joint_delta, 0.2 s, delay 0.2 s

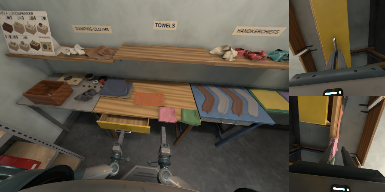R joints -9 26 -63 117 -80 -66 -2, 421 -94 821, 99 -1 -11, 11 0 99, 40. L joints -3 36 -69 95 -86 -68 30, 436 216 694, 100 0 -9, -9 0 -100, 10. Torso joints 764. Base. Camera 131 8 1488, 67 7 -74, 10 -100 0

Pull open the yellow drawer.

R500500500500501500499500 L441513475521451444507490 B500500500
